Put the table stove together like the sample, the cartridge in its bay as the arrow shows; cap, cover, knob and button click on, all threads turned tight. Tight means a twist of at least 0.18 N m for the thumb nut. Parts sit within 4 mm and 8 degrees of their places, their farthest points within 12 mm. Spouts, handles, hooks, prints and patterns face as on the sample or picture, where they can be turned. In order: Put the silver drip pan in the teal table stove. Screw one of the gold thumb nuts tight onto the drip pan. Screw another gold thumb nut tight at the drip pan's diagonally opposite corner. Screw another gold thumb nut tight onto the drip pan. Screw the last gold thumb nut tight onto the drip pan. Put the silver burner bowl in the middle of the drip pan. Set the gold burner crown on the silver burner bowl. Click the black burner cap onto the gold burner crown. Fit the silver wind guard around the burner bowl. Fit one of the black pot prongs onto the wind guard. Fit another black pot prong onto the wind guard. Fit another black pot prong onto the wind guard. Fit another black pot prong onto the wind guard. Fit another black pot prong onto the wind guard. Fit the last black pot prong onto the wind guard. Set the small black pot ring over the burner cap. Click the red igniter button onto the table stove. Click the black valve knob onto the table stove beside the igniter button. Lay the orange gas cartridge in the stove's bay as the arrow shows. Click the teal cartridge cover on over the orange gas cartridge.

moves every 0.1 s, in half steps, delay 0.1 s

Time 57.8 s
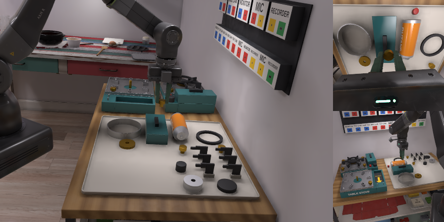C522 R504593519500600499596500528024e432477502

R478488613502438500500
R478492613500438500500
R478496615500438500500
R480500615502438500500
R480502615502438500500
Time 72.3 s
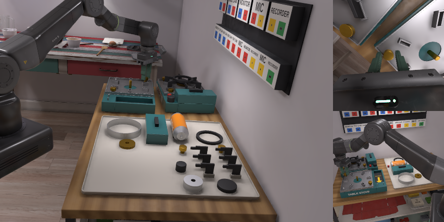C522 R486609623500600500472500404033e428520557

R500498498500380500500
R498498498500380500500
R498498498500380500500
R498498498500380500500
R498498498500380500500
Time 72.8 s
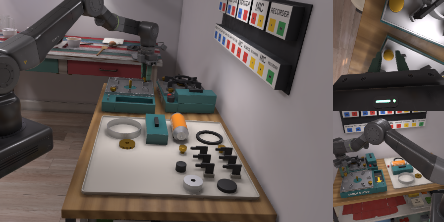C522 R486609623500600500574500432033e428519557

R498498500500378500500
R500498500500378500500
R500500498500380500500
R498500498500380500500
R498498498500380500500
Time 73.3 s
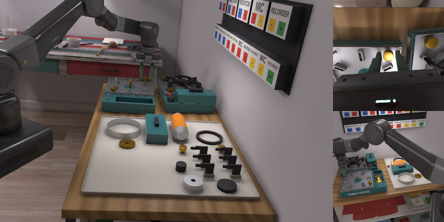C522 R486609623500600500593500537033e428520557

R498498498500380498500
R498498498500380498500
R498498500500380500500
R498498500500380500500
R500498498500378500500
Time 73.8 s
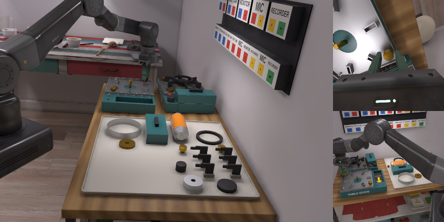C522 R486609623500600500507500600033e428520557

R498496498500378500500
R498498498500388500467
R498498500500430500500
R500498500500474500500
hold
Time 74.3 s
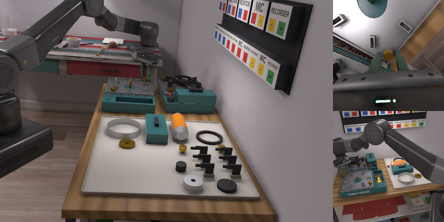C522 R486609623500600500428500569033e428520557

R498498498
hold
R498498498500508500500
R498498498500550500500
R498500498500596500500
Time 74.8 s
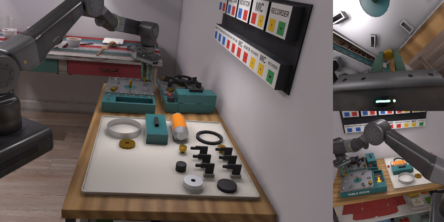C522 R486609623500600500432500574024e428520557

R498500498500616500500
R498500498500620500500
R498500498500620500500
R498500500500620500500
R498500500500620500500
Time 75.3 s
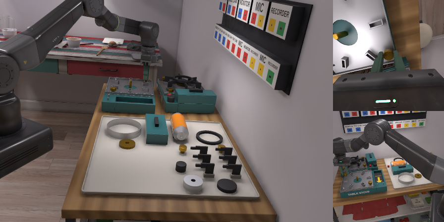C522 R486609623500600500532500595024e428520557

R498500500500620500500
R498500500500622500500
R498500500500622500500
R498500500500620500500
R498500500500620500500
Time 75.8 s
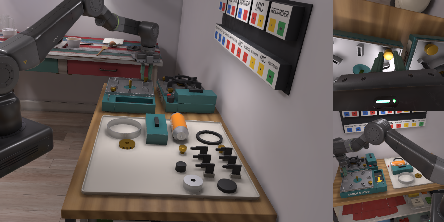C522 R486609623500600500599500512024e428520557

R498500500500620500500
R500500500500620500500
R500500500500622500500
R500500500500622500500
R500500500500620500500
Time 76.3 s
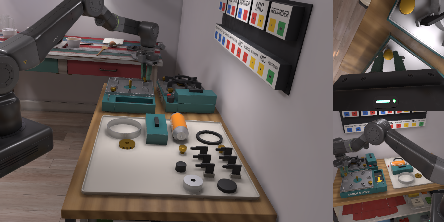C522 R485609623500600500554500416024e428520557

R500500500500620500500
R500500500500620500500
R500500500500620500500
R500500498500622500500
R500500498500622500500
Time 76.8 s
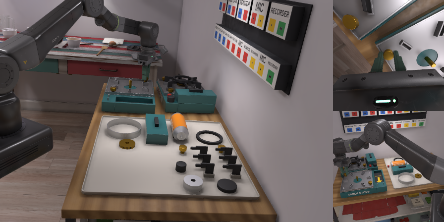C522 R485609623500600500448500415024e428520557

R500500498500620500500
R500500498500620500500
R500500498500620500500
R500500498500612500510
R498500498500572500509
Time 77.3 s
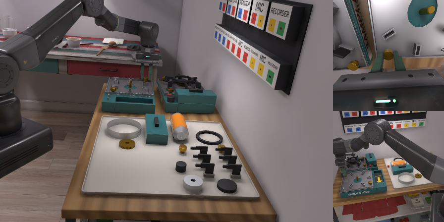C522 R486609623500600500400500509024e428520557

hold
R498498498500504500500
hold
hold
hold
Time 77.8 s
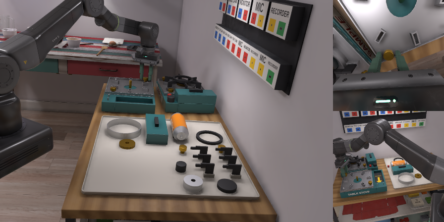C522 R486609623500600500405500530033e428520557

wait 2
R498498498500450500500
R498498498500400500500
R500498500500382500500
R500500500500380500500
R498500498500380500500
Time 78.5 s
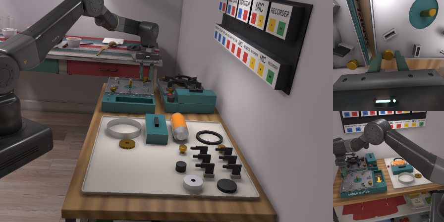C522 R486609623500600500407500463033e428520557

R498498498500380500500
R498496498500378500500
R498498498500378500500
R498498498500380500500
R498498500500380500500
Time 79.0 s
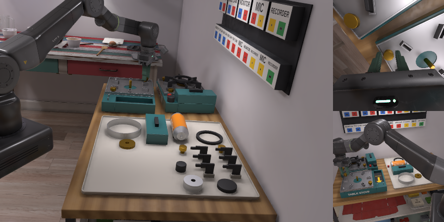C522 R486609623500600500494500400033e428520557

R498498500500380500500
R498500498500380500500
R500498498500380500500
R500498498500380500500
R498498498500380500500
